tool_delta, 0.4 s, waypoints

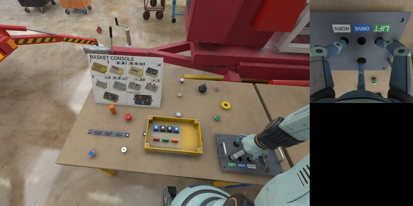R 415 654 167, 0 100 0, -82 0 58, 81, tips 0 -49 146, 42 24 147, -42 24 146. Base. Camera 701, 0 82 57, 100 0 0

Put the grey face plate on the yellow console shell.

R501500519500500500501t500500500i500500500m500500500 B500500500
